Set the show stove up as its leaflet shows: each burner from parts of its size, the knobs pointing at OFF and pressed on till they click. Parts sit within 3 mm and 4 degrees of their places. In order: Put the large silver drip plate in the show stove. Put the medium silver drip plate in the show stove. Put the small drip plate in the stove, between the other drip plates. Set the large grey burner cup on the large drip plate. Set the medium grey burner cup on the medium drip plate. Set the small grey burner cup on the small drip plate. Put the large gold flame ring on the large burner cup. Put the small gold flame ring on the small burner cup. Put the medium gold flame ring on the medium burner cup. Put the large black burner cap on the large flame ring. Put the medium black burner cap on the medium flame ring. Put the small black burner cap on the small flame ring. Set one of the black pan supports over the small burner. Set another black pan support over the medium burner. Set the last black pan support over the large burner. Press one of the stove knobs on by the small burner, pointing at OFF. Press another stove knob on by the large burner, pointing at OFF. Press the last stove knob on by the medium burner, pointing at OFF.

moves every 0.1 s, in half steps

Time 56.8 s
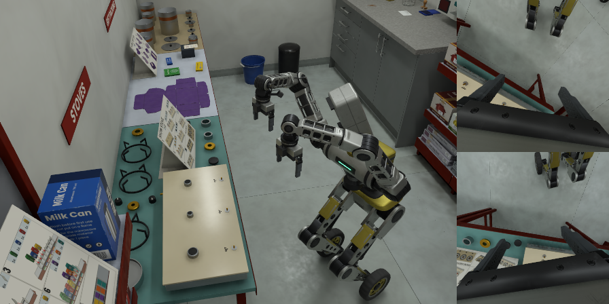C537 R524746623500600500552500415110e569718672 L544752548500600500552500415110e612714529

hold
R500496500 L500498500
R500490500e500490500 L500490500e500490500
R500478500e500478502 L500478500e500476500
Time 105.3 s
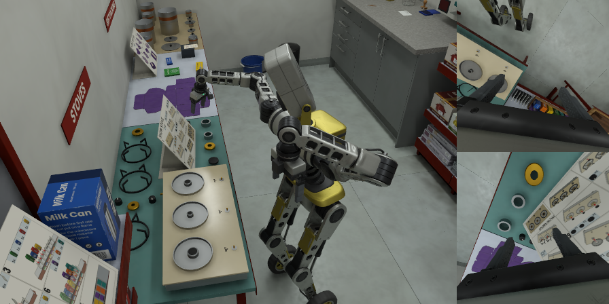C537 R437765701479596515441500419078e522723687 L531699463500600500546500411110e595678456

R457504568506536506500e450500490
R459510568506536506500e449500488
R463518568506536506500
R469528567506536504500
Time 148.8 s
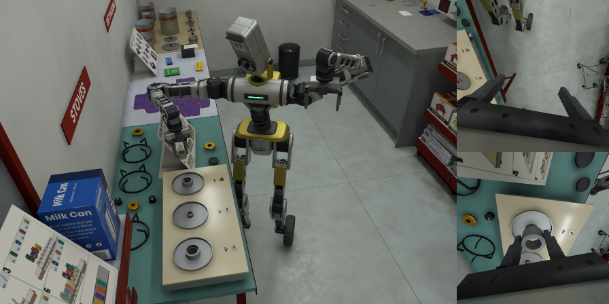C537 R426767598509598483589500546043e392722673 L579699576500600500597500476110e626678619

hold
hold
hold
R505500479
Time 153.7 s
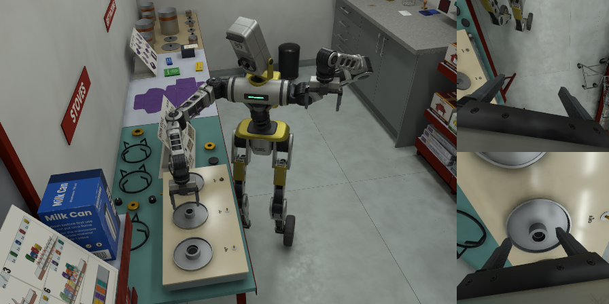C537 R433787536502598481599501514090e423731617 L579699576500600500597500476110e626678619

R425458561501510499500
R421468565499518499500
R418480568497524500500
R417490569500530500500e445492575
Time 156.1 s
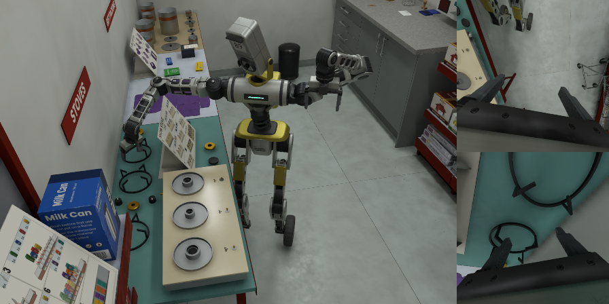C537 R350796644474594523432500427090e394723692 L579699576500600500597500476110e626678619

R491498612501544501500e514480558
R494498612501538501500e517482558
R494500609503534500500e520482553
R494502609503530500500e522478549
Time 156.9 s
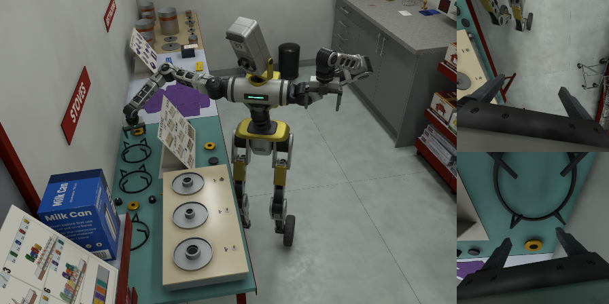C537 R346798693487593535407500464090e403715714 L579699576500600500597500476110e626678619

R482516606501512499500
R478518604500508500500
R474522600
R474524591
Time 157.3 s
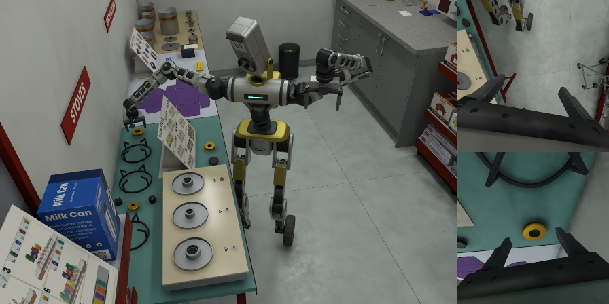C537 R342802716489593536405500469090e406714718 L579699576500600500597500476110e626678619

R480522569
R486518544
R492512524
R496506510
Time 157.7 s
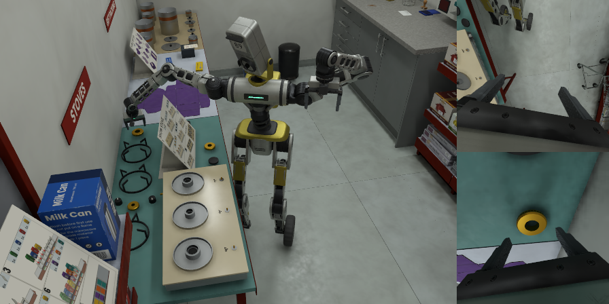C537 R339806724489593536405500469090e405716718 L579699576500600500597500476110e626678619

hold
hold
R500500500
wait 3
R500514500
R497528500
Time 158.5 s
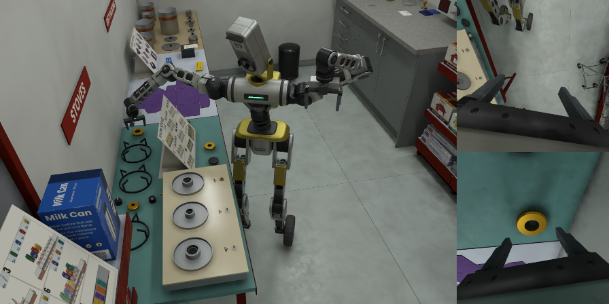C537 R339807725488593536405500469090e405717717 L579699576500600500597500476110e626678619

R497538500
R499540499e490524487
R500536500
R500526500
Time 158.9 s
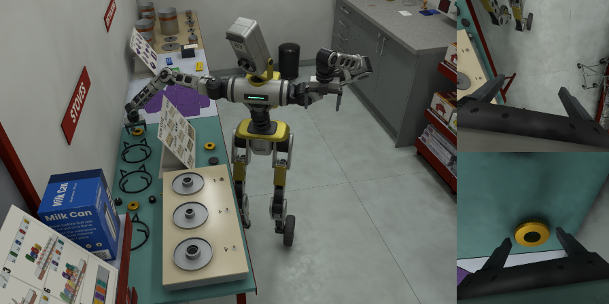C537 R338815725488593536405500469090e403722714 L579699576500600500597500476110e626678619

R500514500
R500504500
hold
hold
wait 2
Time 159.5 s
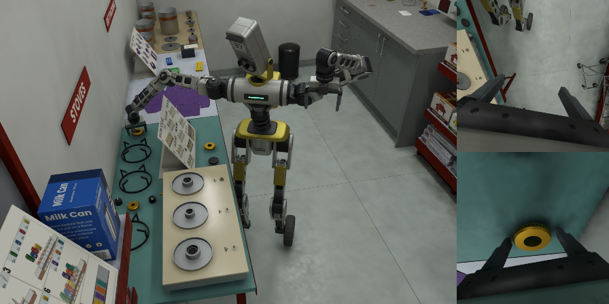C537 R339817724488593536405500469090e402723713 L579699576500600500597500476110e626678619

R500500500500500500460
R500500500500500500460
R500500500500500500460
R500500500500500500490
R500500500500500500490
R500500500500500500490
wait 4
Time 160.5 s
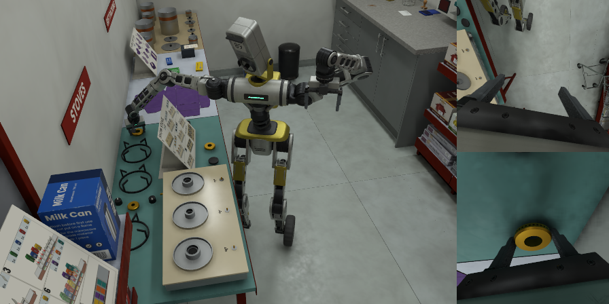C537 R338817724488593536405500469071e402723713 L579699576500600500597500476110e626678619

R503476497
R509452489
R520438466
R529434438500498500500
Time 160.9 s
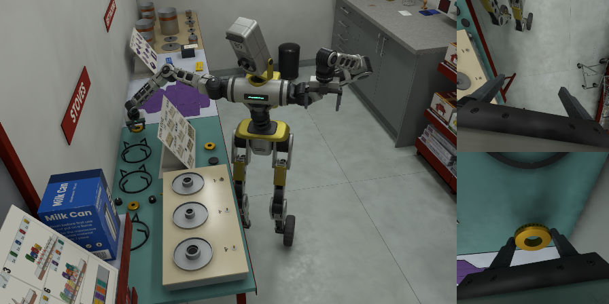C537 R342807719488593535405500469071e405717717 L579699576500600500597500476110e626678619

R528440417500492500500
R522452404500486500500
R515464397500480500500
R511470393501476499500
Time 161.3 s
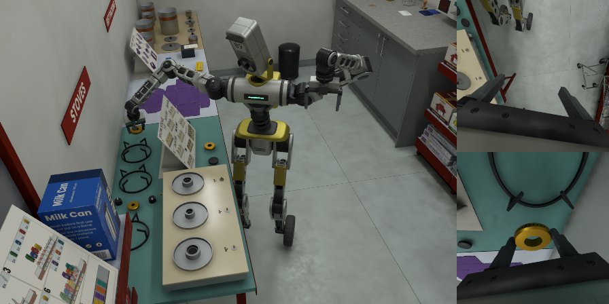C537 R346796698484593534410500457071e406712718 L579699576500600500597500476110e626678619

R509474391501474499500
R506474391500472500500e481516474
R502470393500470500500
R502466393500466500500
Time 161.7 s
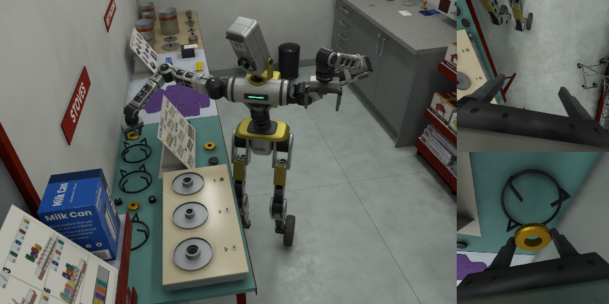C537 R347790674477593530421500438071e402714712 L579699576500600500597500476110e626678619

R503464394500464500500
R503460394500462500500
R505454395500460500500
R508450398500458500500
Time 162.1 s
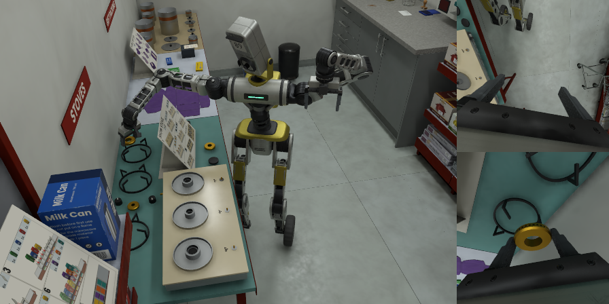C537 R348781651469593522443500418071e398717703 L579699576500600500597500476110e626678619

R510448401500454500500
R515446403500450500500
R520442403500448500500
R529440406499448499500
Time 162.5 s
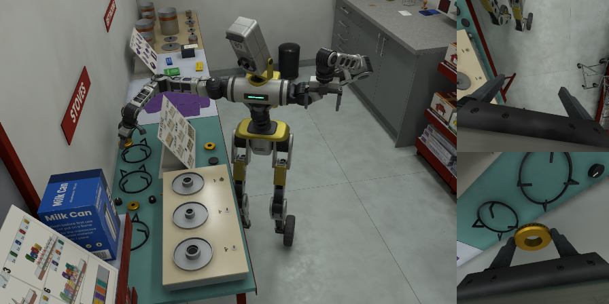C537 R352769629464593509478501402071e394720694 L579699576500600500597500476110e626678619

R539444410499446501500
R551452415499446501500
R568464418500450500500
R578476422500456500500
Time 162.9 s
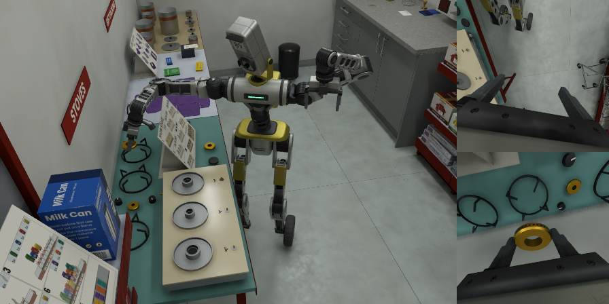C537 R362760613463593495513500401071e393722685 L579699576500600500597500476110e626678619

R586488428500462500500
R592498437500466500500
R595506440499472499500e498506455
R594510442500476497500e500502448
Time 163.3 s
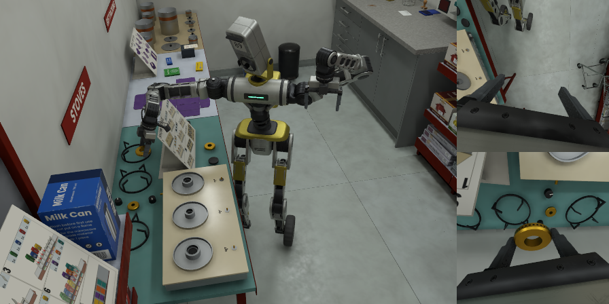C537 R385759596465593485540500408071e392724676 L579699576500600500597500476110e626678619

R594510442501482499500
R590508447500488500500
R573504458
R552500470500498500500
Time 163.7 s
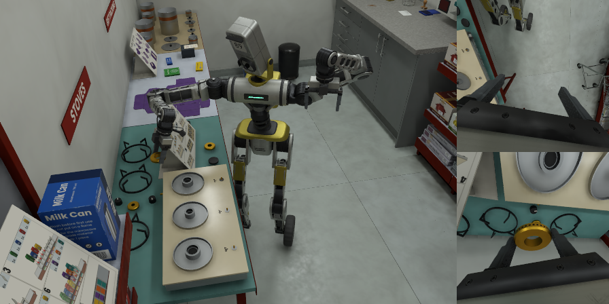C537 R401761587467593483547501412071e394726662 L579699576500600500597500476110e626678619

R527500482
hold
hold
hold
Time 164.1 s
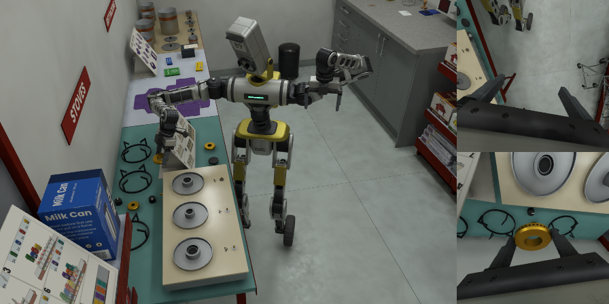C537 R404761585467593483547501412071e395726658 L579699576500600500597500476110e626678619

R500498500
hold
B500500503
B503500514
B507500529
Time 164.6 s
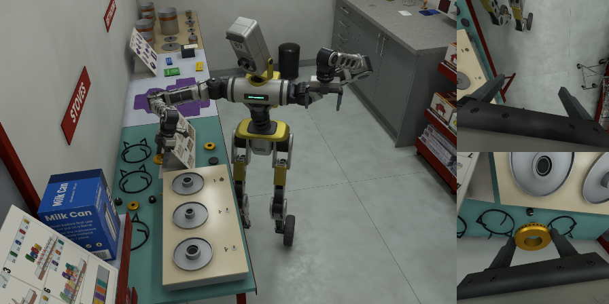C537 R406761582467593482549500413071e395726656 L580699577500600500597500477110e627678620

R503500497 B510500543
R503500497500498500500 L501502499 B512501555
L504500502 B515501564
R502498499 B516501569
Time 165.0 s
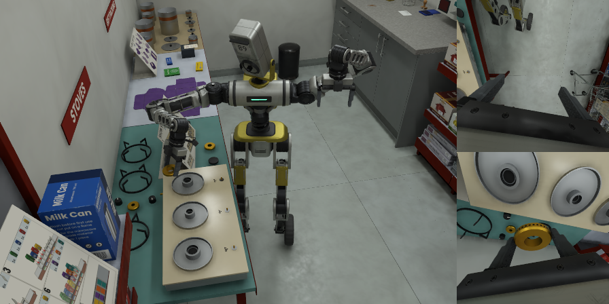C537 R421761559471593477563500422071e399726630 L595699582500600500600500493110e634678632

B516501571
B516501569
R501498502 B515501564
B513501555
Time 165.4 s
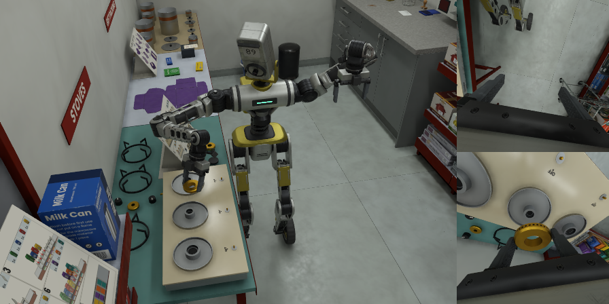C537 R447761533476593471578500437071e410727598 L612699592500600500599500514110e639678649

L498500501 B510501544
R499498503 B507500531
B503500516
R494500502 L498498499 B503500504
